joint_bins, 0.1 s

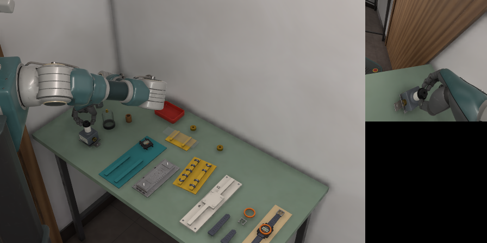R joints 40 51 -71 88 97 -47 -68, 453 -152 899, 1 1 -100, 10 99 1, 28, tips 15 25 124, 24 68 125, 6 69 126, -10 41 66, -22 39 59. Torso joints 895. Base. Camera -1029 -466 2241, 73 -3 -68, -6 -100 -2

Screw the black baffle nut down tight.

136 116 125 112 130 98 92 74 128 128 128 128 128 128 128 128 128 128 128 128 128 128 128 128 128 128 128
